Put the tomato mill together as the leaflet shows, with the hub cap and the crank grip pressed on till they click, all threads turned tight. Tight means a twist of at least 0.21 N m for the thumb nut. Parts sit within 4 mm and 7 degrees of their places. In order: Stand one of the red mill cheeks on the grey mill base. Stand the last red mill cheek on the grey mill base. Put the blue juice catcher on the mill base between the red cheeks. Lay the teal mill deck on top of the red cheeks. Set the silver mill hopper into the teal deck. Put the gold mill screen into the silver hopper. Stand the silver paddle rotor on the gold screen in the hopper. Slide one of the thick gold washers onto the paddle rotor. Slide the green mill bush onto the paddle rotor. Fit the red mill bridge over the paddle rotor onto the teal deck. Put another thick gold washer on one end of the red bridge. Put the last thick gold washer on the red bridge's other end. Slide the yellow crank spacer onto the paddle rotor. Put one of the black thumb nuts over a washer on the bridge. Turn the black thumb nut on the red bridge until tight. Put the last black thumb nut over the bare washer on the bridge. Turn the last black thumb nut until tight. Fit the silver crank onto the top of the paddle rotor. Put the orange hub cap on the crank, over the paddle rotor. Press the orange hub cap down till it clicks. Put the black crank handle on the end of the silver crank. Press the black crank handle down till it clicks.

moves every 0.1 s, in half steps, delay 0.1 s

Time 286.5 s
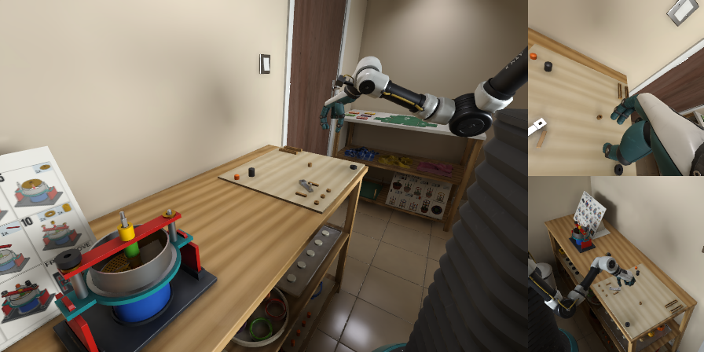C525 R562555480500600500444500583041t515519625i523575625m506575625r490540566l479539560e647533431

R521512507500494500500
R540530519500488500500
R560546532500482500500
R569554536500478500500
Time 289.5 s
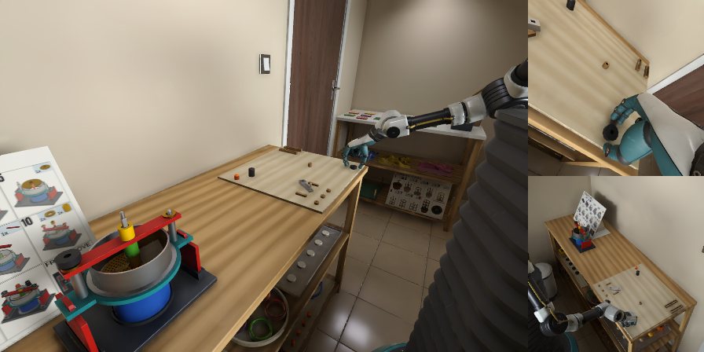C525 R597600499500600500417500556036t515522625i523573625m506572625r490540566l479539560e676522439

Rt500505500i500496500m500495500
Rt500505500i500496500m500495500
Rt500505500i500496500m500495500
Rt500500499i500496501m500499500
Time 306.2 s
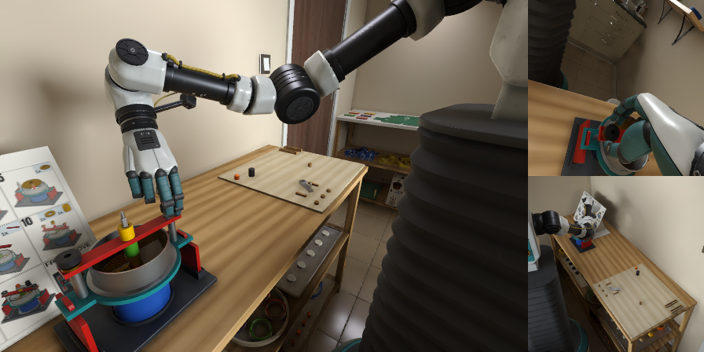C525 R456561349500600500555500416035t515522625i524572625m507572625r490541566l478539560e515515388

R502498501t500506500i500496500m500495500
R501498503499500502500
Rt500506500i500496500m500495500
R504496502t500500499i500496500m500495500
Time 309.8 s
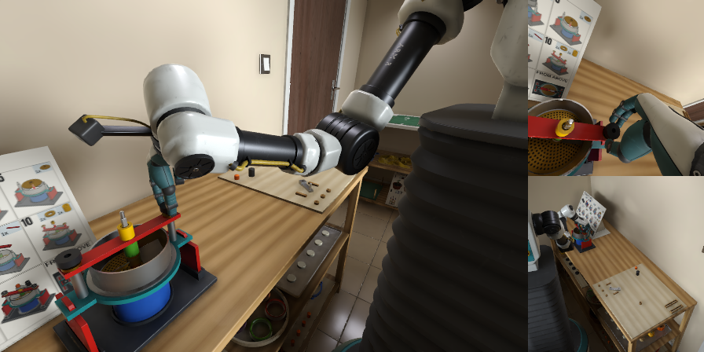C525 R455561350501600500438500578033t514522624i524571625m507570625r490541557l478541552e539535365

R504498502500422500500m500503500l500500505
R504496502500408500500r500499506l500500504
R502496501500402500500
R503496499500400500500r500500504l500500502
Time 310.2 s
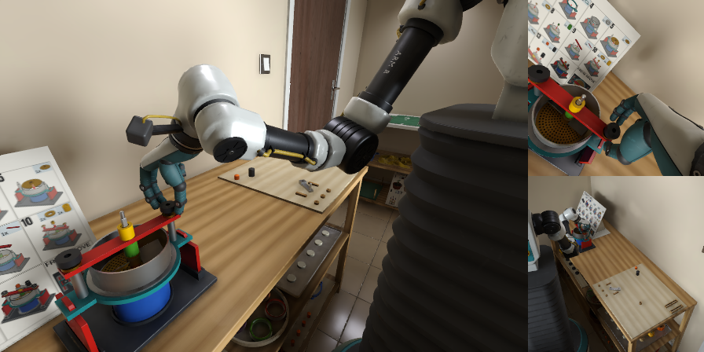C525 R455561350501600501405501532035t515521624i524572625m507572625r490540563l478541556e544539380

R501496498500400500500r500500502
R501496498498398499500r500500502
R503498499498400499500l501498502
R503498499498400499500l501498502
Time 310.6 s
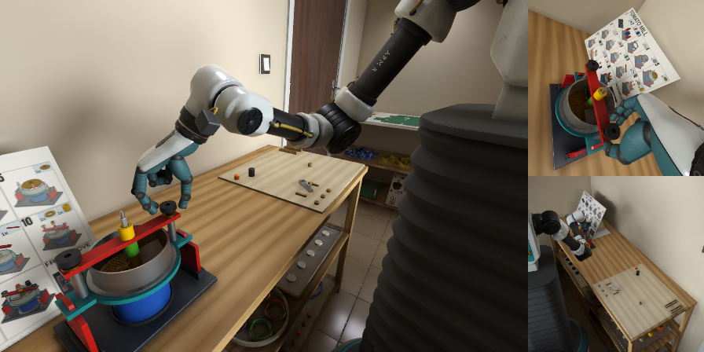C525 R455561350500600502407501462035t515521624i524572625m507572625r490540566l478540558e541533404

R503496497498402499500
R501496498498406499500
R501496498498410499500
R498496499498408499500
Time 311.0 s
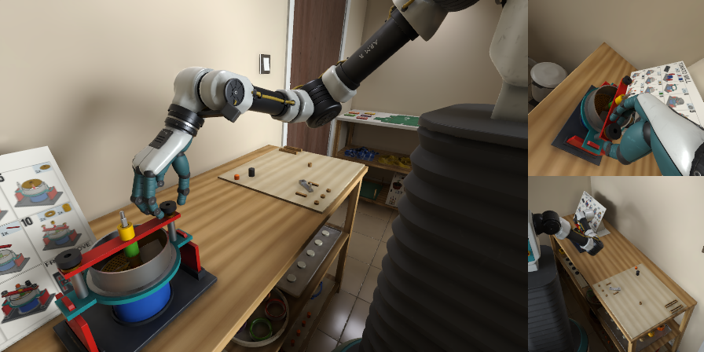C525 R456561350499600501460501409035t515521624i524572625m507572625r490540566l479539559e532522415

R501496498499408497500
R501496498501406498500
R501496498500404500500t500505500i500495500m500495500
R501496498498410499500
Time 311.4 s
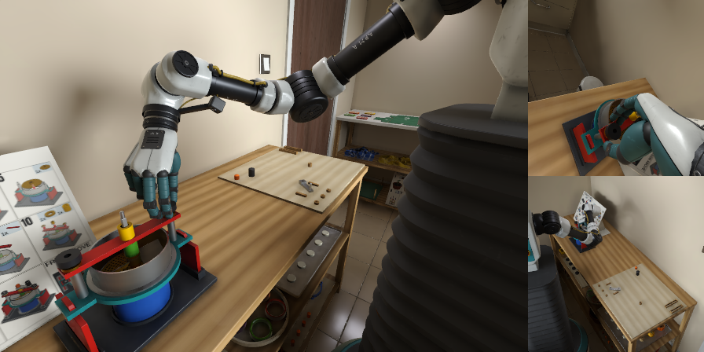C525 R455561350499600501517501401033t515522624i524571625m507571625r490540566l479539559e522518403

R503496497498424499500t500505500i500495500m500495500
R505496498500450500500t500504500i500495500m500494500
R504494500502472501500t500499500i500495500m500495500
R504496502i500495500m500499500
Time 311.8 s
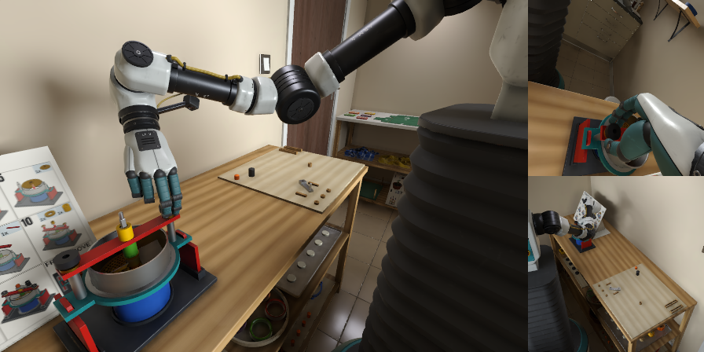C525 R455561349499600499554500416025t516525625i524564626m507565626r490540566l479539559e516516389

Rt500506499i499499500m500498499
Rt500513497i499497499m499496498r500501498l500501498
Rt501514497i499496498m499495498r500500497l501500497
Rt501511498r500500497l501501497
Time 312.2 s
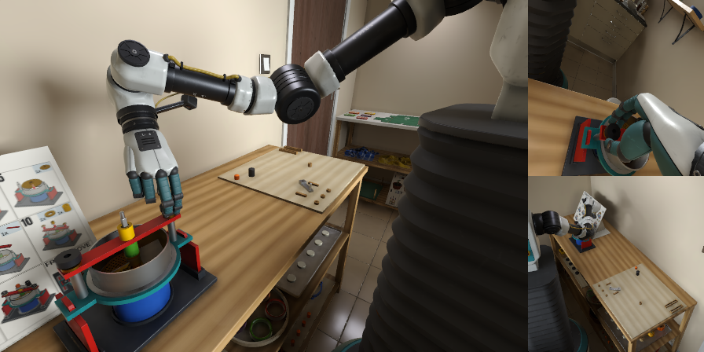C525 R455561349499600500555500416022t515527624i524564626m506564625r490540564l479539558e515516389

Rt501511498i499494498m500494498r500500497l501501498
R504496500500504500500r500500497l500500498
R504496500500512500500r500500497l500500498
R502496501500534500500t502512497r500500497l500500498
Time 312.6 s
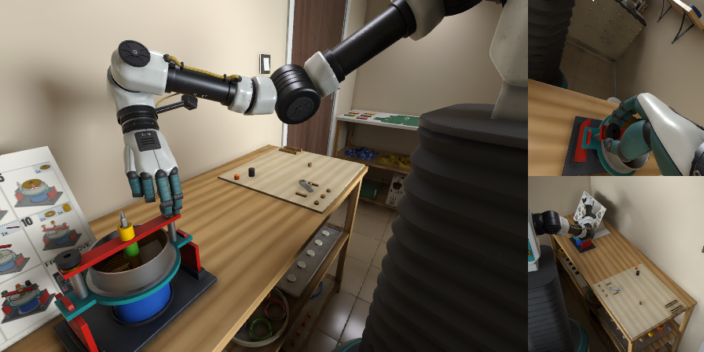C525 R455561349500600500552500414022t515527624i524564625m506564625r490540561l479540555e516516390

R502496501500558500500m500494498r500500497l500501498
R502496501499580502500t502513497l500501498
R502496501499594502500t502514496i499493498m500493497r500501498l500501498
R504496500499596502500t502515496i499492498m500492497
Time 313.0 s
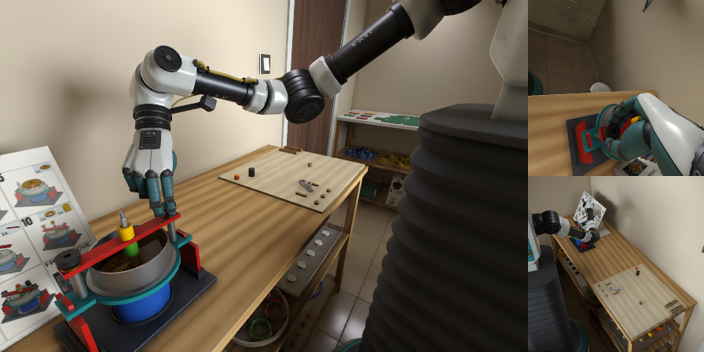C525 R455561350500600501502501400022t515527624i524564625m506564625r490540558l478541552e524519407

R503496499499592502500l500501499
R503496497500592500500r499501499
R502496496500592500500
R502496496499592502500
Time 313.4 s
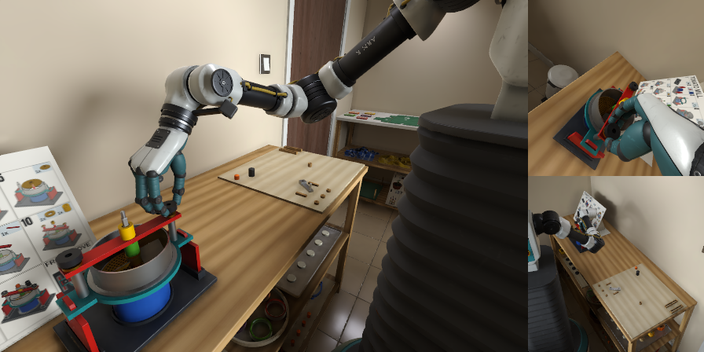C525 R455561350500600501434501425022t515527624i524564625m507564625r490541557l478542551e534523414

R503496499499598502500r500502499
R502496501500600500500
R503496499500600500500
R501496498502602501500
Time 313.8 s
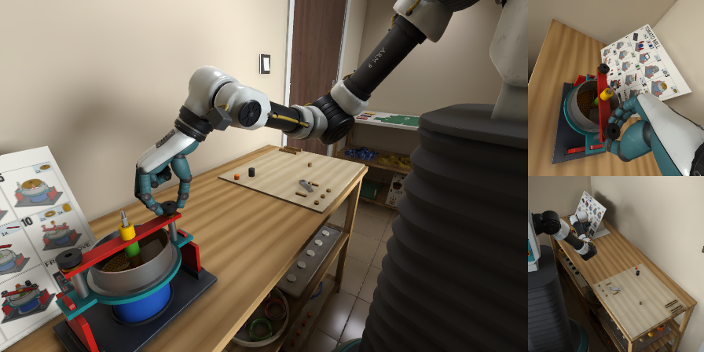C525 R455561350500600500403500477022t515527624i524564625m507564625r490543556l478542551e542535400

R501496498503602499500
R503496499503602499500
R503496499503602499500
R503496499503598499500
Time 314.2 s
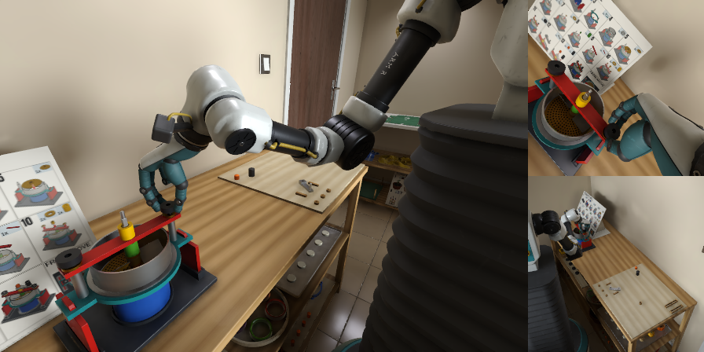C525 R455561350500600500412500547021t515527624i524564625m507564625r490543556l478542551e544539376

R503496497501590498500
R505496498500572500500
R505496498502548501500
R504496500503524499500t502509498i499495499m499495498
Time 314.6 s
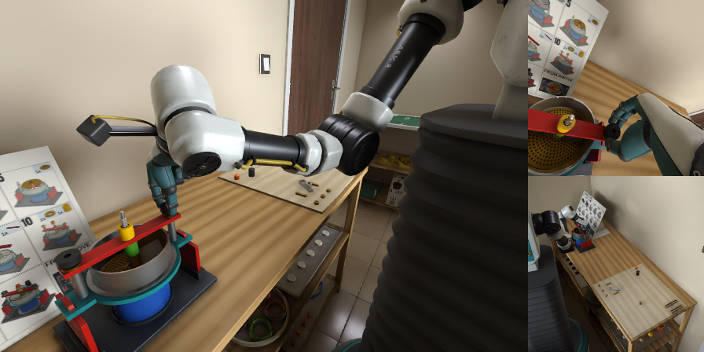C525 R455561350500600500447500585021t515527624i524564625m507564625r490543556l478542551e538535364

Rt500502500i500499500m500499500
R503496499498498499500t500498500i500502500m500502500
R503496499500492500500t500496500i500504500m500504500
R503496499500478500500t500494500i500507500m500508500r500499501l500499501
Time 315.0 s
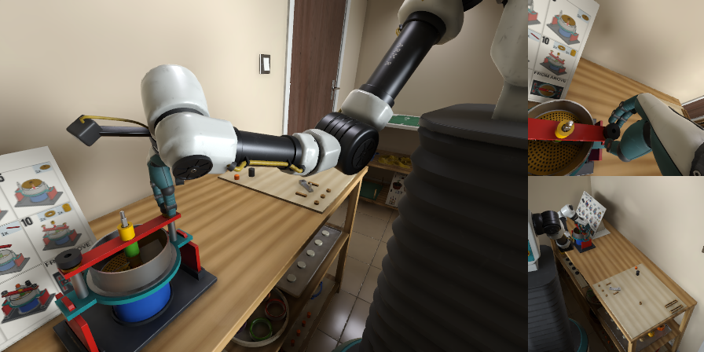C525 R455561350501600500448500585026t515525625i525566626m507566626r490543556l478542551e538534363

R503496499500452500500m500507500r500499502l500500503
R504498502500428500500t500498500i499503500m500504500r500498506l500499504
R504496502500412500500r500499504l501497504
R502496501500404500500t500501500r500497504l501498505
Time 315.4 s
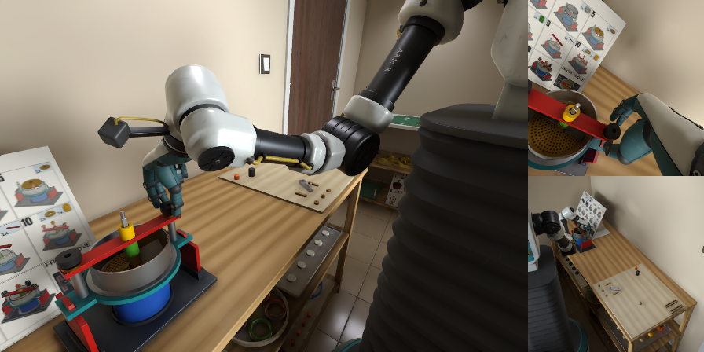C525 R455561350501600501415501553036t515521625i524572626m507573626r490541561l478540555e543539374

R502496501500400500500r500498503
R503496499500400500500r500499503
R501496498498400499500l500500502
R502496496498398499500
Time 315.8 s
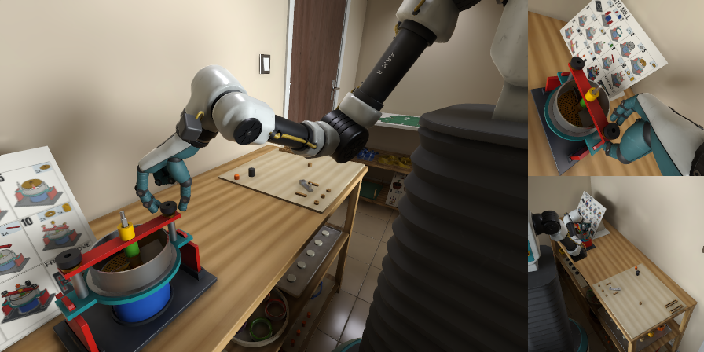C525 R455561350501600502401501485036t515522625i524572626m507573626r490539564l478539559e543537396

R501496498498398499500r500501501
R503496499498400499500r500501501
R501496498498406499500r500501501
R501498498498408499500
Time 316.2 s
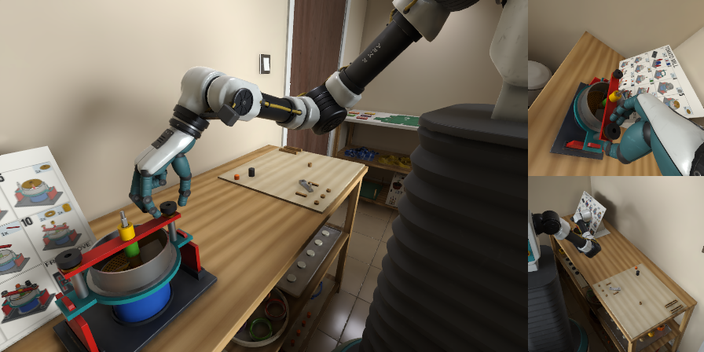C525 R456561350499600502441501419036t515522625i524572626m507573626r490540565l478539560e535525414

R501496498498410499500
R500496500498410499500
R500496500499406497500
R501496498501402498500t500506500i500494500m500494500
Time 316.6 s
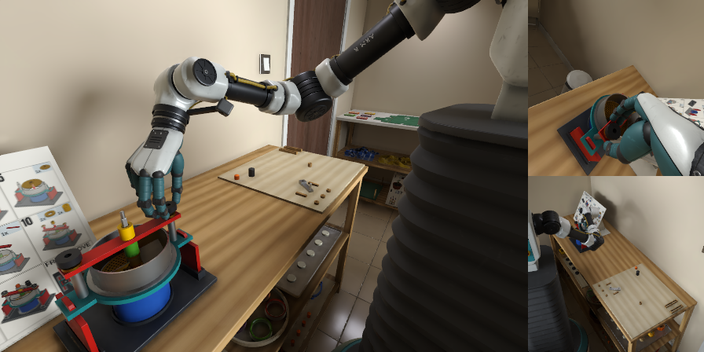C525 R455562350499600501504501400035t515522625i524572626m507572626r490540566l478539560e525519409

R502494496500408500500
R503496497500420500500t500506500i500493500m500494500
R505496498500442500500t500500499i500493500m500494500
R505496498501466498500t500501499i500498499m500499499
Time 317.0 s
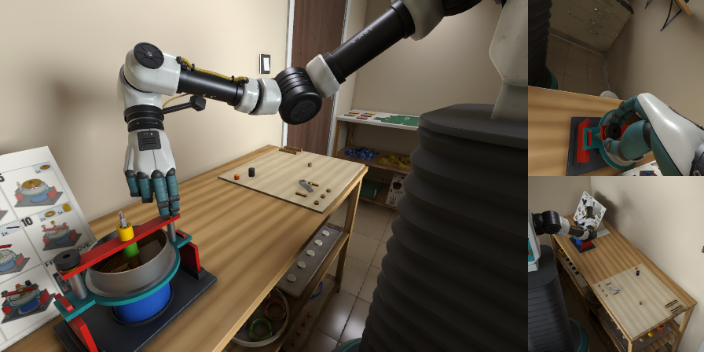C525 R455561349499600499549500413025t516525625i524565626m507565626r490540566l478539560e516516392

R504496502501486498500t500508498i500498499m500498499l501500499
Rt500515497i499496498m500496498r500500497l501500497
Rt500517496i499494498m499494498
Rt500511498i499495499m499496499r500500497l501500497
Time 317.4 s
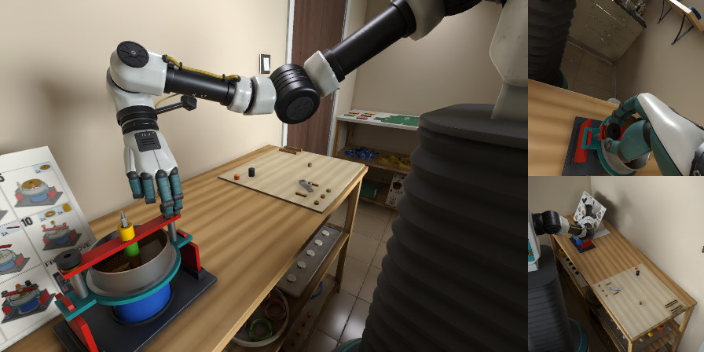C525 R455561350500600499555499416022t515527624i524565625m506565625r490540563l479539557e515515389

Rm500496498r500500497l501500497
R503496499501506503500
R503496499501516503500r500500497l500500498
R502496501502538501500r500500497l500500498
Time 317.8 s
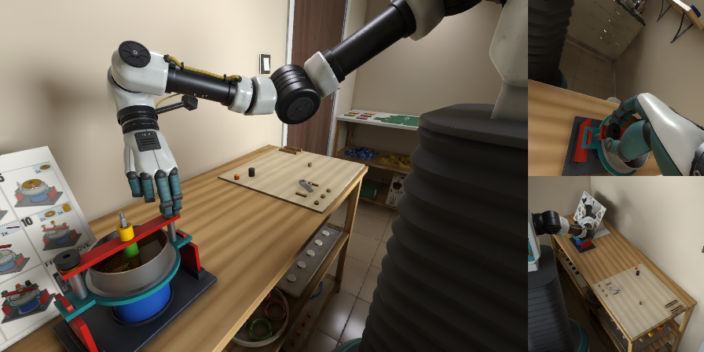C525 R455561349499600500550501414023t515527624i524565626m507565625r490540560l479539555e516516391

R504496502500562500500
R504496502499582502500r500501498l500501498
R504496502499594502500
R503496499499596502500t502512497i499494498m499494498
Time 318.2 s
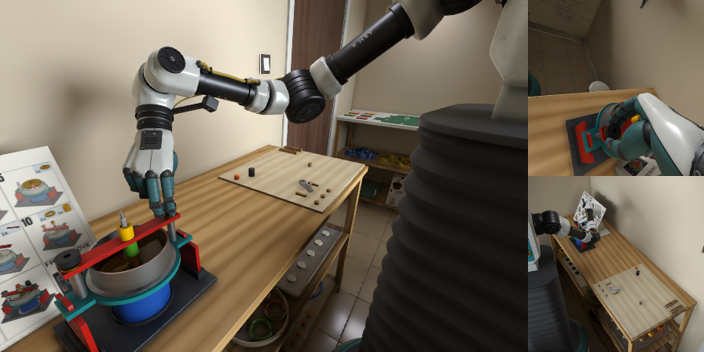C525 R455561350499600501499501400023t514527624i524565626m507565625r491541557l479540552e524519408

R501496498498594499500t502514496i499493498m499493498r499501499l500501499
R502496496498592499500
R502496496499592502500t503512497i499494498m500494498r499501499l500501499
R503496499499594502500t502510497i499495498m500495498r500502499
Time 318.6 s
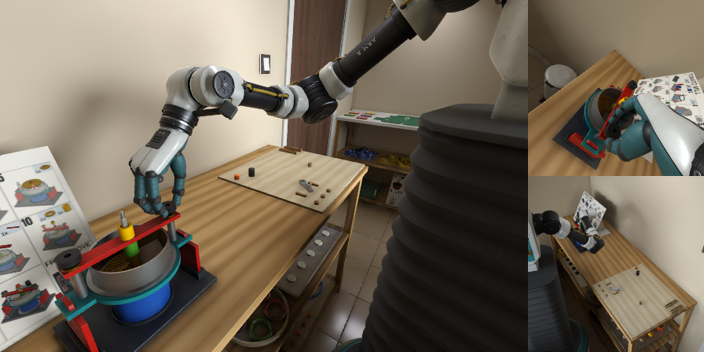C525 R455561350500600501438501422022t514528624i524564626m506565625r490541556l478541551e534524414

R503496499500598500500t503511497i499494498
R503496499500600500500t502513497m500494498
R501496498502602501500t502514496i499492498m500493497
R501496498502602501500
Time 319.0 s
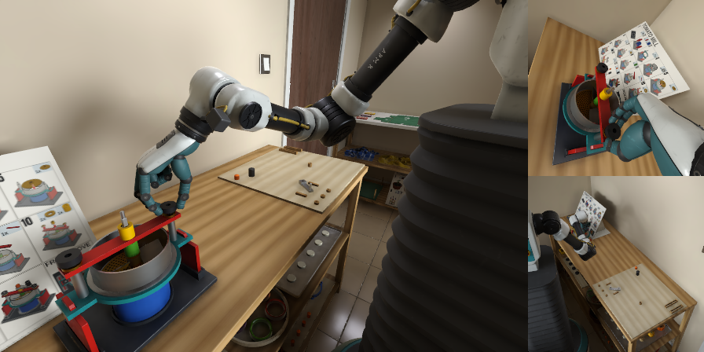C525 R455562350500600500402500481022t515528624i524565625m506565625r490543556l478542551e543536399

R503496499503600499500
R503496499501602498500
R503496499501602498500
R503496497503596499500
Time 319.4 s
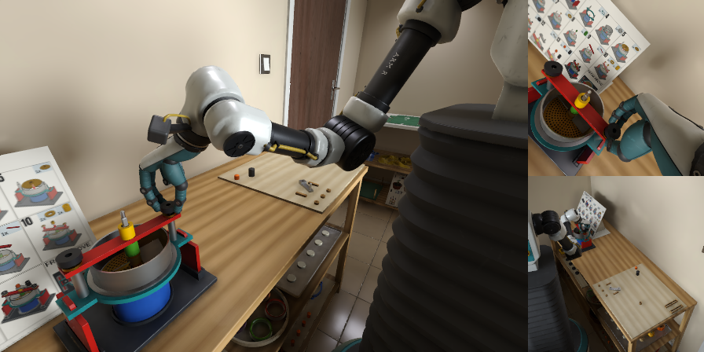C525 R455562350500600499419501558022t515528624i524564625m506565625r490543556l478542551e543539375

R503496497503586499500
R504494500501568498500
R504494500500542500500t502512497i499494498m500494498
R504494500500520500500t501506499i499497499m500497499
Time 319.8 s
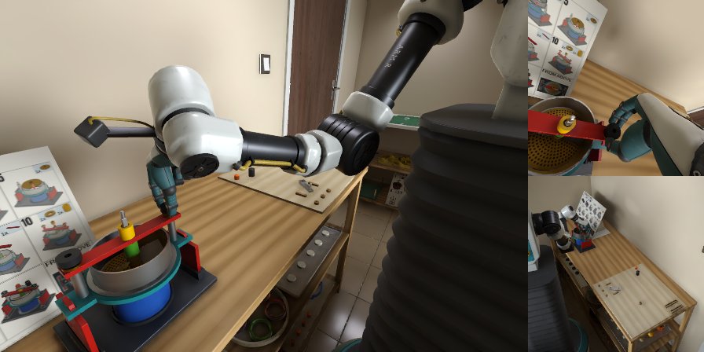C525 R455562350501600500448501585022t515528624i524564625m506565625r490543556l478542551e538535364

Rt500501500i500499500m499500500
R504496500500496500500t500498500i500502500m500502500
R503496499500490500500t500496500i500504500m500504500
R503496499500472500500t500495500i500507500m500506500r500499502l500499501
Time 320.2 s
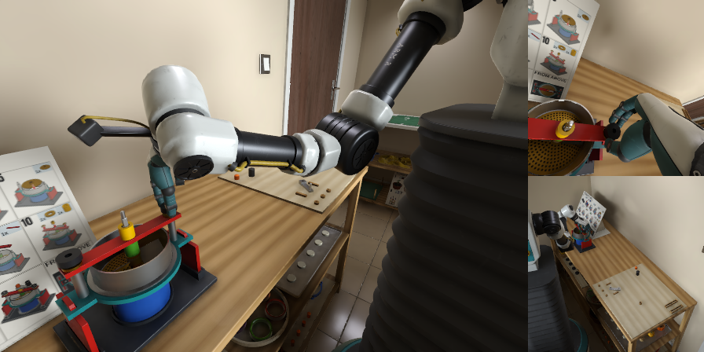C525 R455561350500600500447501585027t515525624i524567625m506567625r490543556l478542551e538535364

R503496499500448500500r500497503l501497503
R504498502500426500500t500498500i500503500r500499505l501498505
R502498501500410500500r500499504
R502496501500402500500l500500502
